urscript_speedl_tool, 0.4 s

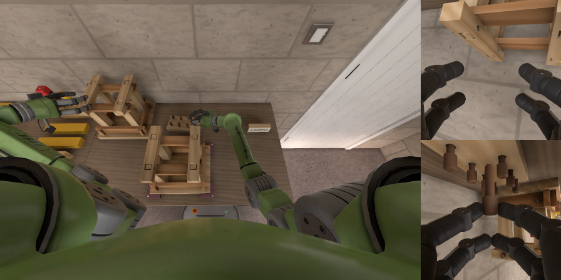R -92 692 484, -75 50 43, -50 -1 -87, 11, tips 19 -14 147, 18 13 146, -18 7 144, -18 -7 144. L -519 472 415, 38 53 76, -92 14 36, 55, tips 18 36 146, 18 -35 147, -18 -36 146, -18 36 146. Base. Head 0 63. Camera 822, 0 89 45, 100 0 0

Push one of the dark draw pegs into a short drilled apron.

speedl(in_tool([-0.037, -0.003, -0.050, -0.05, 0.07, 0.28]), a=5) # right
rq_move(255) # right
set_thumb([0.000, 0.000, 0.000]) # right
set_index([0.000, 0.004, 0.001]) # right
set_middle([0.000, 0.003, -0.002]) # right
set_ring([0.000, -0.003, -0.002]) # right
speedl(in_tool([0.000, 0.000, 0.000, 0.00, 0.00, 0.00]), a=5) # left
rq_move(143) # left
set_thumb([0.000, 0.000, 0.000]) # left
set_index([0.000, 0.000, 0.000]) # left
set_middle([0.000, 0.000, 0.000]) # left
set_ring([0.000, 0.000, 0.000]) # left
set_base([0.000, 0.000, 0.000])
set_head([0.00, 0.00])
